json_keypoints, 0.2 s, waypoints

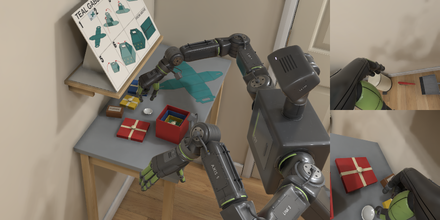R 459 -428 944, 9 1 -100, 96 27 9, 17, tips 15 24 124, 15 70 126, 6 43 74, -10 40 66, -21 39 59. L 453 168 1114, 0 0 -100, -100 0 0, 96, tips 15 12 123, 21 -106 124, 4 -106 125, -13 -107 122, -28 -104 102. Base. Camera 573 978 2086, -11 -75 -65, -99 10 5
{"right": {"points": [449.0, -429.2, 1063.7, 441.5, -433.0, 942.6, 477.4, -422.8, 945.8], "thumb": [15.4, 24.0, 124.2], "index": [15.0, 69.6, 125.7], "middle": [6.3, 43.3, 74.2], "ring": [-9.5, 40.4, 65.8], "little": [-21.0, 39.2, 59.3]}, "left": {"points": [453.2, 167.9, 1234.3, 395.0, 167.9, 1114.5, 511.0, 167.9, 1114.2], "thumb": [15.1, 12.0, 123.1], "index": [21.1, -105.6, 124.2], "middle": [4.0, -106.2, 125.3], "ring": [-12.5, -106.9, 121.5], "little": [-28.1, -104.4, 102.2]}, "base": [0.0, 0.0, 0.000]}

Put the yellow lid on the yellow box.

{"right": {"points": [472.9, -468.0, 1043.6, 471.6, -470.3, 922.1, 507.2, -459.8, 927.4], "thumb": [15.4, 23.8, 124.2], "index": [14.9, 69.0, 125.7], "middle": [6.2, 43.4, 74.5], "ring": [-9.6, 40.5, 65.3], "little": [-20.8, 39.1, 59.5]}, "left": {"points": [452.9, 167.9, 1234.5, 394.6, 167.9, 1114.7, 510.6, 167.9, 1114.3]}}
